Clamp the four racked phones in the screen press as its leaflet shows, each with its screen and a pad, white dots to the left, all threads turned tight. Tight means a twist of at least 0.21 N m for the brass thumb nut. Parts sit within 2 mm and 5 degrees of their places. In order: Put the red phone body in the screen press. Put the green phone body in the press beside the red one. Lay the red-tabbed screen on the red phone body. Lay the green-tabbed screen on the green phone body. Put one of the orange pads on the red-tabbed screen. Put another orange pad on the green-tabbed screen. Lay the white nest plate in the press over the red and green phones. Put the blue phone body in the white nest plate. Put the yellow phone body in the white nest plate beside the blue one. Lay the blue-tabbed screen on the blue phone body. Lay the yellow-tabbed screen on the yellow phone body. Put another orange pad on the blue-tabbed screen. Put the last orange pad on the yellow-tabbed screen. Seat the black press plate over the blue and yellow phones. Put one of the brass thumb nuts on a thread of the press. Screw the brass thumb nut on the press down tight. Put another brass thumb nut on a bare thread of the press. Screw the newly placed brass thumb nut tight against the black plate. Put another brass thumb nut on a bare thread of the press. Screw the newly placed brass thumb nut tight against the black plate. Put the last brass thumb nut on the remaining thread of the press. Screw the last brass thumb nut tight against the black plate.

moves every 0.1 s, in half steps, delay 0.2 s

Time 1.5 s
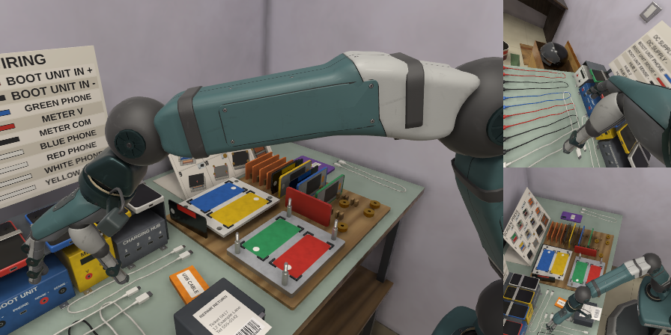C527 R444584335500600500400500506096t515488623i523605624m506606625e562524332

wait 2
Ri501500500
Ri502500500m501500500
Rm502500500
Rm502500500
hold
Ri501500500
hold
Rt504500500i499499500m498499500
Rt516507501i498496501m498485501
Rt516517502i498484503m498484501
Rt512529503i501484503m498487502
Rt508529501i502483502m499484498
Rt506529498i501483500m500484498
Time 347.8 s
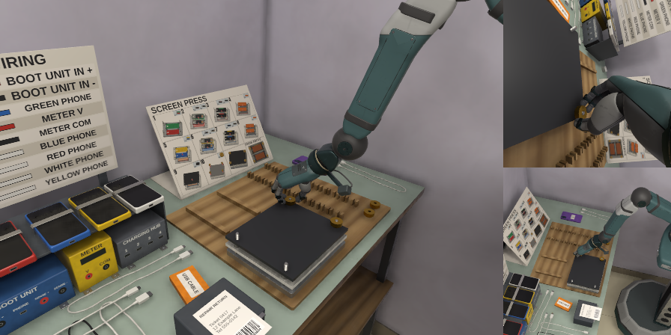C527 R530619437501591542400500504022t515526624i523564625m506563625e587488400

Rt504529489
Ri498486495
hold
R502500502494506500500
R500500504482518501500
R501498508472530502500
R501498510468538504500
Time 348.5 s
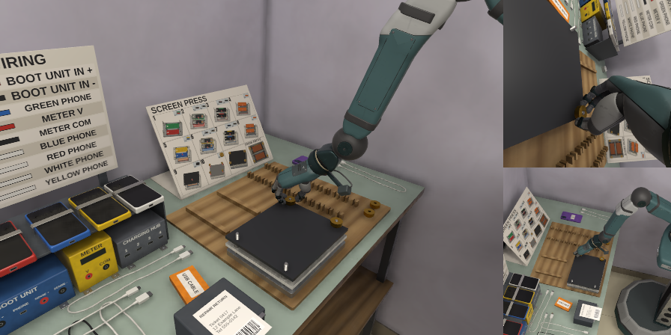C527 R530619438502591541400499505020t514527624i524563625m506561625e587488401

R503498510468542508500
R505498512471542510500
R505498512475540512500t510529490m499483493
R507498512477536512500t512529490
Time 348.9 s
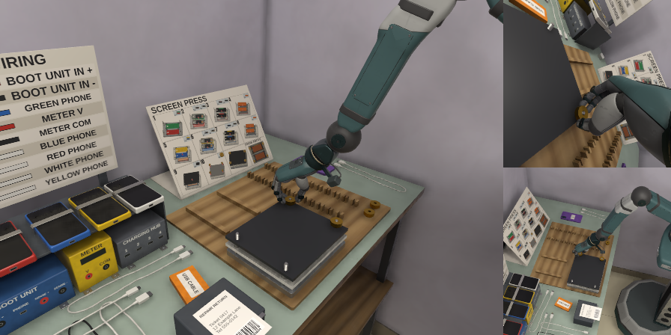C527 R530619438506598520404500529020t510528624i524562625m506562625e588487402

R507498510482528507500
Rt514529489
hold
hold
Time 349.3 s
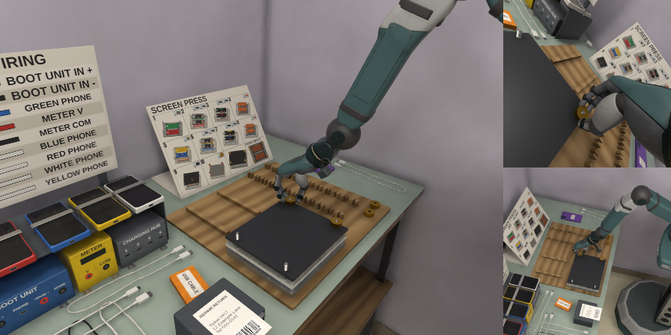C527 R530619438502600503414500552019t509528623i525562625m506562625e589487403

Rt517529489i496486495
hold
Rt514528489
Rm499484493
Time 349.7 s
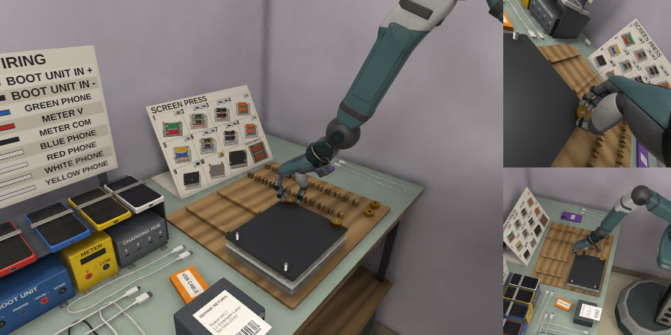C527 R530619438502600502415501553019t514528624i525562625m506562625e589487403

R502500506500502502500i496485495
Rt509528489m500485493
hold
R505500508
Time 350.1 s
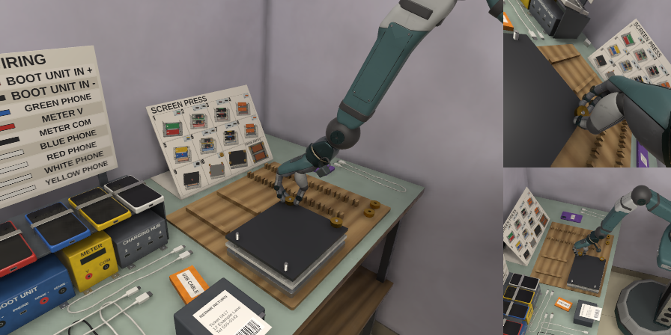C527 R530619438501600502415500553019t519528624i525562625m505561625e589487403

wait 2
Rt507514496i498493498m500492497
Rt499500500i500499500m500499500
Rt500498500i500502500m500502500
R504500506t500496500i500504500m500504500
Rt500494500i500508500m500509500
Rt498495500i499507500m500508500
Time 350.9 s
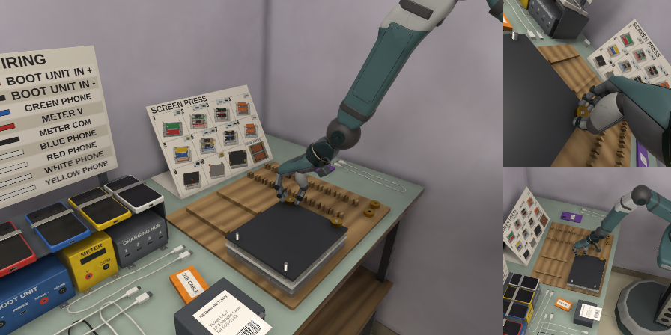C527 R530619438501600502415500553023t518525624i526564626m506563626e589487403

Rt497499500i498505500
Ri498501500
Rt498502500
R500500500502498500500m501500500
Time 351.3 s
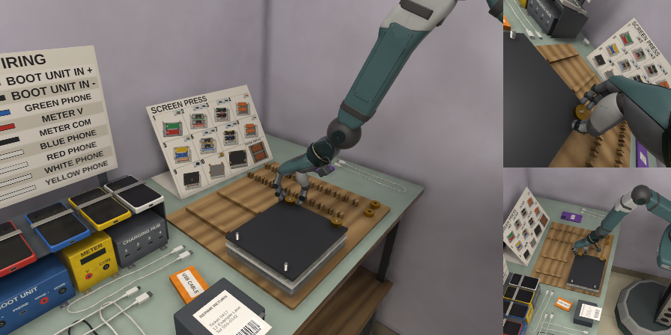C527 R530619439501600502416500554036t517520624i525572625m506571626e589487403

R498500498508488495500
R495500492517472491500
R495500488529456488500
R499502488541444485500
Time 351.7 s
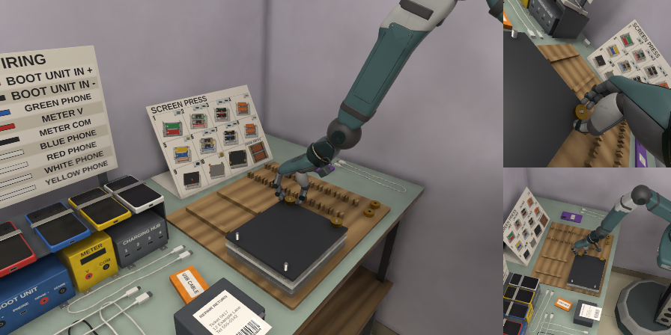C527 R530619439502600504414500551034t515522624i524572625m507571625e589487403

R499502490543444487500
R499502492537456491500
R502502494524472496500
R502502496512488499500
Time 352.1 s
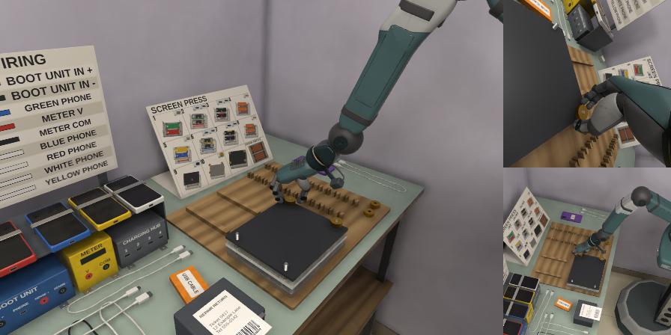C527 R530619438505595531401499517034t515522624i524572625m507571625e588488401

hold
R500502500
hold
R500500500500500498500t500505500i500495500m500495500
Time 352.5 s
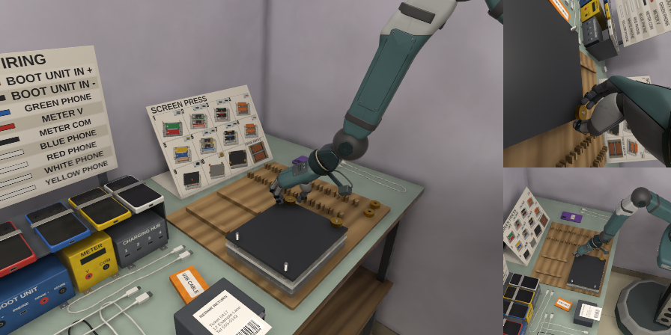C527 R530619437501591542400499504034t515522624i523571625m507571625e587488400

hold
Ri500495500m500494500
Rt500499500i500495500m500494500
Ri500495500m500494500
Ri500494500m500499500
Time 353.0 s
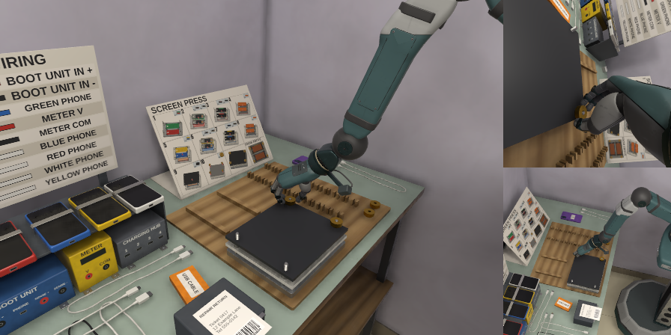C527 R530618437502591542400500504026t515525625i523567626m507566626e587488400

Rt501512497i500495498m499495497
Rt502525493i499491496m499490495
Rt503533488i498486494m499486493
Rt503527491i498487496m499488495
Rt503521493i498490497m500491496
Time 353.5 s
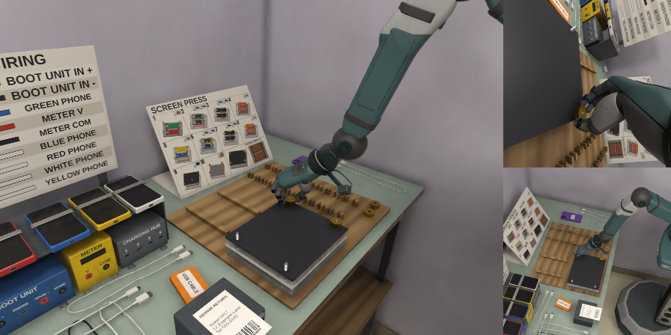C527 R530619437502591542400500504022t515527624i524564625m506562625e587488400

R500502500498502500500t503524492i498488496m500490496
Rt504527490i498486495m500488495
R500500500500500500500t504530489i498485495m499487494
R500500502496506500500
R500500504484518501500
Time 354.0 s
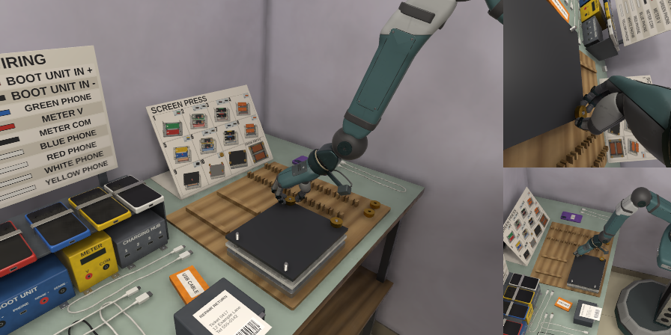C527 R530619437502591541400500505020t515528624i524564625m506562625e587488400

R501498508474530504500m500487495
R501498510470538506500
R501498512468540508500
R503498512470542508500t509530488m499486494
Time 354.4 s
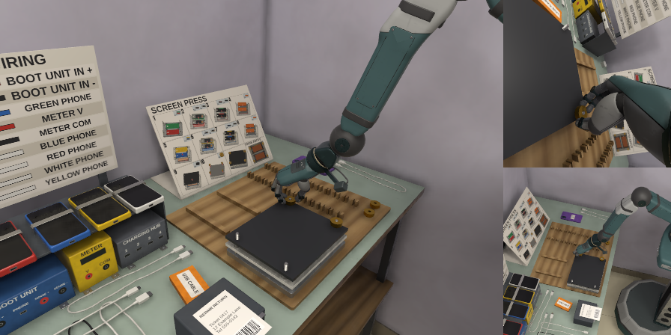C527 R530619438505595532401500516020t513528624i524563625m506562624e588488401

R505498512473540510500
R505500512477536512500
R507500512485528509500t514530489
hold
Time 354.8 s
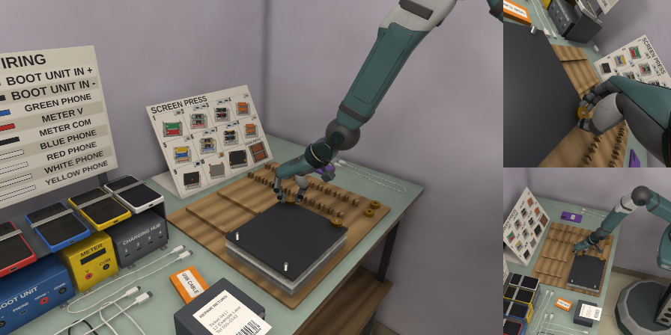C527 R530619438504599510409500543020t508528624i524562625m507563625e589487402

R505500508
Rt514530488
hold
Rt518530488i496486495
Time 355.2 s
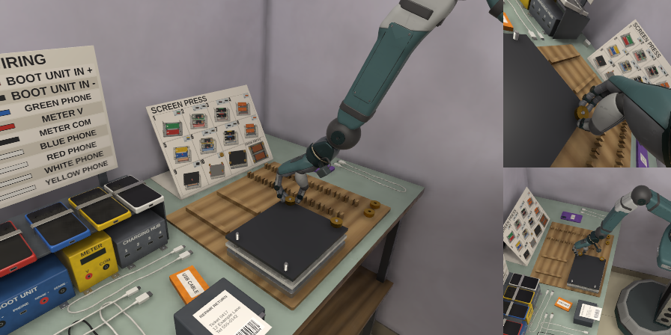C527 R530619438501600502415500553020t510528624i525562625m507563625e589487403

R503500508500502500500
Rt513529488
Rt510529488
hold
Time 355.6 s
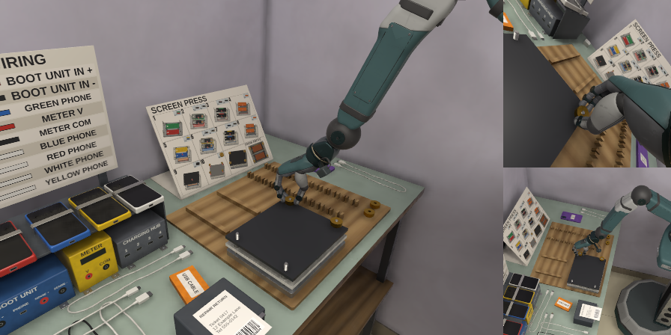C527 R530619438501600502415500553020t518528624i525562625m507563625e589487403

R505500508t508529488i496485494m499486494
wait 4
Rt507515495i498492497m500493497
Rt499500500i500499500m500499500
Rt500498500i500502500m500502500
Rt500496500i500504500m500504500
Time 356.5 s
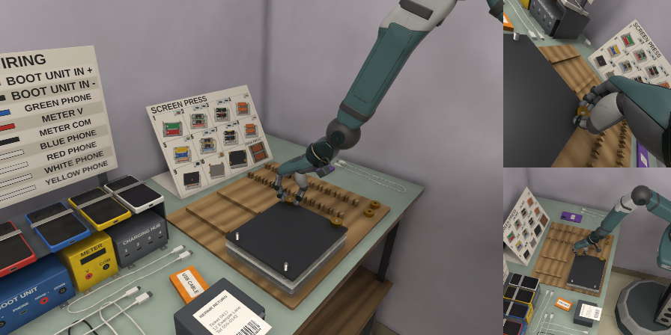C527 R530619438501600502415500553021t520527624i524563625m506563625e589487403

Rt500495500i500507500m500507500
Rt497496500i499506500
Rt497498500
Rt497500500i499501500
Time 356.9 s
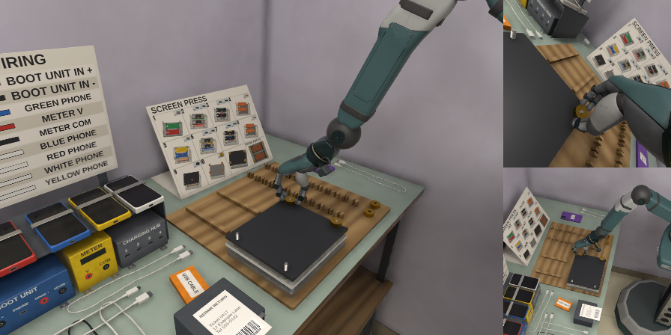C527 R530619439501600502415500553032t519522624i525569625m506569625e589487403

Rt498501500
R500500500502498500500
R498500496508488495500
R495500492517472491500
R495500490529456488500
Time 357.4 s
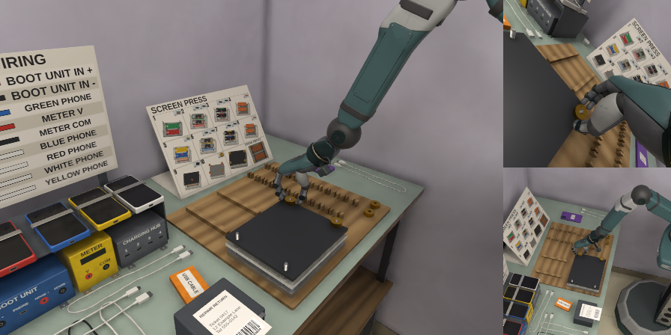C527 R530619439501600502415500553034t515522624i524571625m506571625e589487403

R499502488539444487500
R501502488543444489500
R499502492537454491500
R500502496524472494500
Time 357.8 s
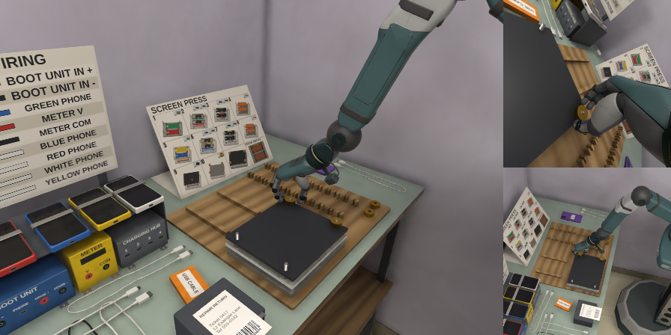C527 R530619438505597523404499527034t515522624i524571625m506571625e588488402

R500502498510488497500
hold
R502502498500500500500
Ri501501500
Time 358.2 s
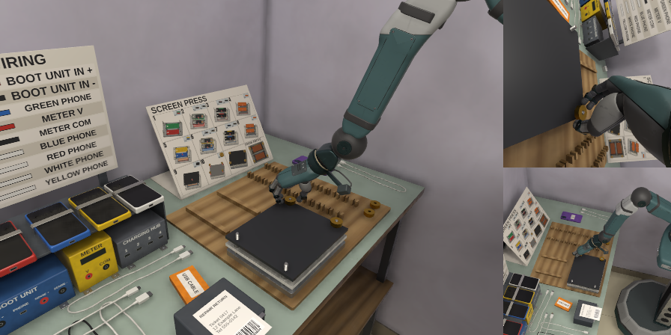C527 R530619438502591541400500504034t515522624i523571625m506571625e587488401

hold
R500500500t500504500i501496500m500495500
hold
Rt500504500i500496500m500495500
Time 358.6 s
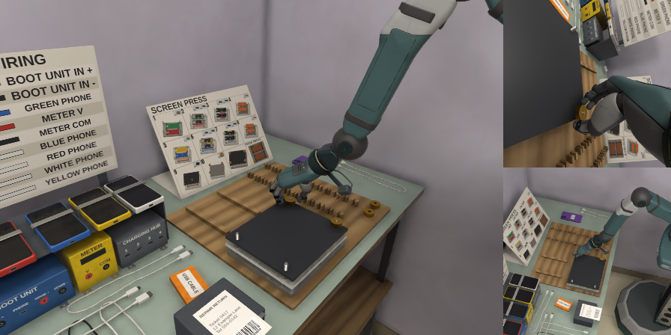C527 R530619437502591542400500504034t515522624i524571625m506571625e587488400

Rt500501500i500496500m500495500
Rt500499500i500496500m500495500
Ri500496500m500498500
Ri500495500m500501500
Rt500505499i499498499m500497499
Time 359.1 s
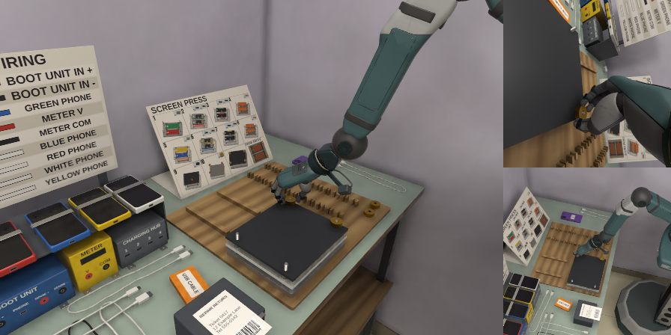C527 R530618437502591541400500504025t515524624i524565625m506564626e587488400

Rt501517496i499493498m500491497
Rt503528491i498487495m500486494
hold
Rt503528489i498486495m499486493
hold
Rm499486494
R500500502494506500500t504528490
R500500506484518501500
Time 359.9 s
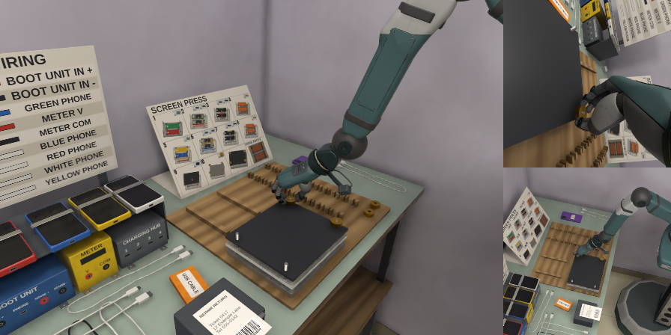C527 R530619437502591541400500504020t515528624i524563625m506562625e587488400

R501498508474530504500
R501498510468538506500
R503498512468542508500
R503498512471542510500
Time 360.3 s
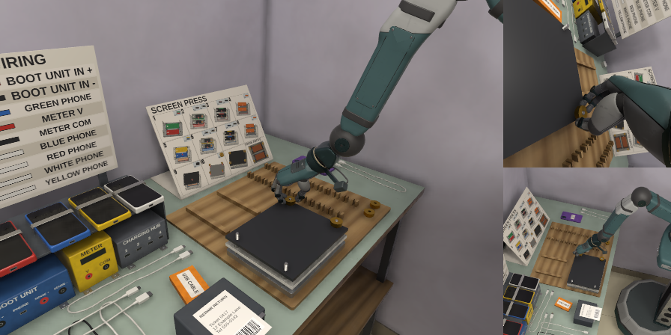C527 R530619438505595532401500515020t513527624i525563625m506562625e588488401

R505498512475540510500t510528490
R507498512477536512500
R507500512485526509500t513529489i497489496m498484493
R505500510492514505500
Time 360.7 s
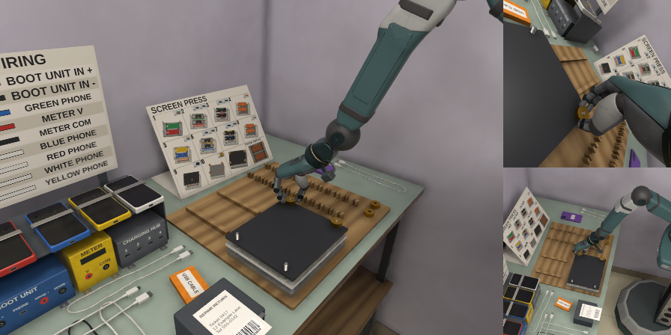C527 R530619438504599510410500543020t509528623i525561624m507563625e589487402

hold
Rt514528490i496487495m500486494
hold
Rt517528489m501487494
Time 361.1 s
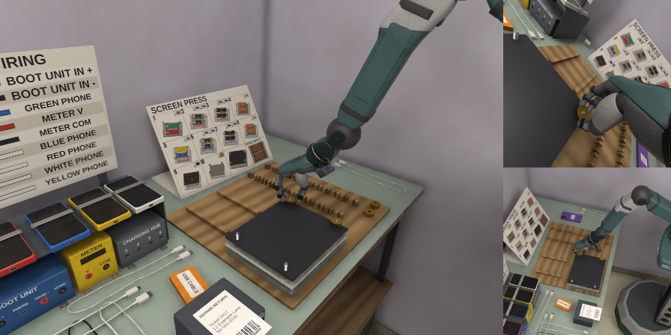C527 R530619438501600502415500553019t510528623i525562625m505561625e589488403

Rt515528489
hold
Rt510528489i496486495
hold
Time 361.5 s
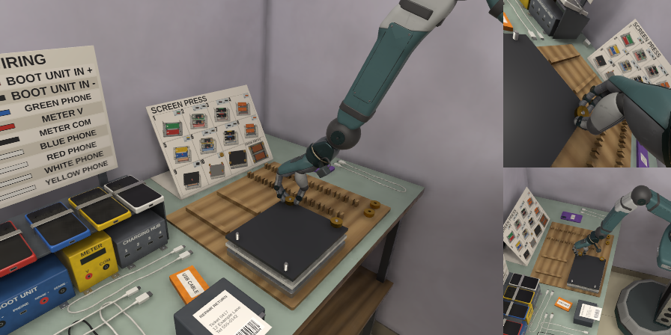C527 R530619438501600502415500553019t518528624i525562625m506561625e589488403

Rt508528490m500488495
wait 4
Rt507514496i498493498m500494498
Rt500500499i500499500m500499500
Rt500498500i500502500m500502500
R504500506t500496500i500504500m500504500
Rt499495500i500507500m500509500
Rt497496500i499507500
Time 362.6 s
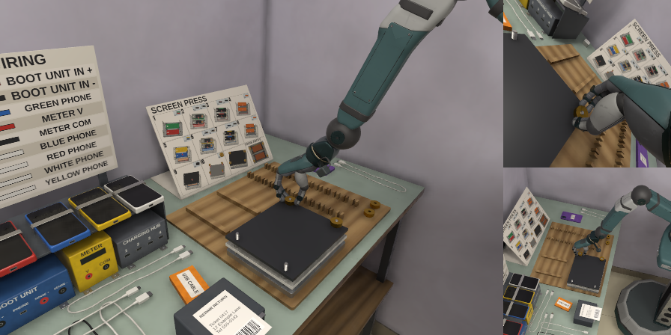C527 R530619439501600502415500553024t520525624i525565625m506563625e589487403

Rt497499500i499504500
Rt497501500i499501500
hold
R500500500500498500500
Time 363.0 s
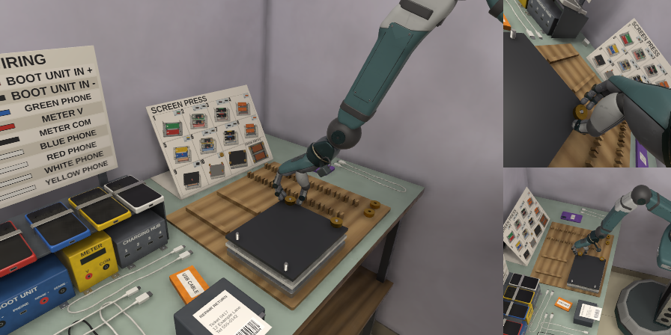C527 R530619439501600502415500553035t516521624i524572625m506571625e589487403

R498500498508488495500
R495500492517472491500
R495500488529456488500
R499502488539444485500
R499502490543444487500
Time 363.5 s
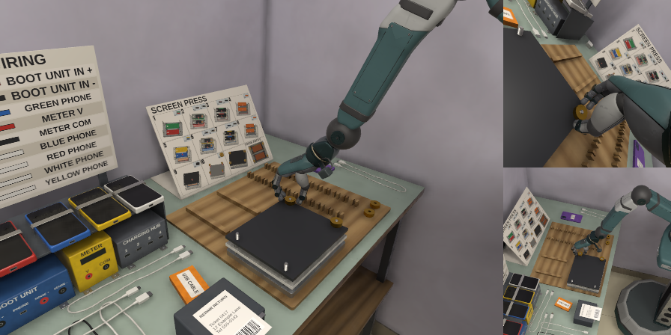C527 R530619439504600508411500545034t516522624i524571625m506571625e589487403

R499502492538454493500
R502502494526472496500
hold
hold
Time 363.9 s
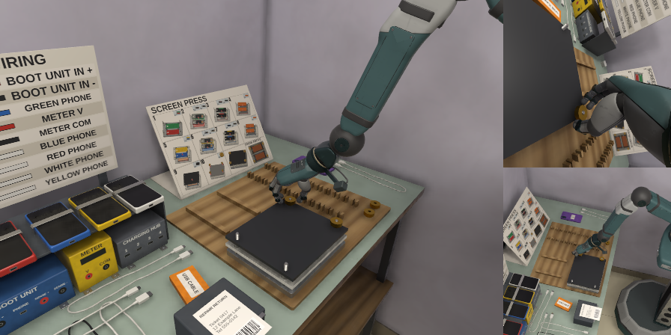C527 R530619438503593537400500510034t516522624i524571625m506571625e587488401

R500502500500500500500
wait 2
Rt500504500i500496500m500495500
hold
Rt499504500i500496500m500495500
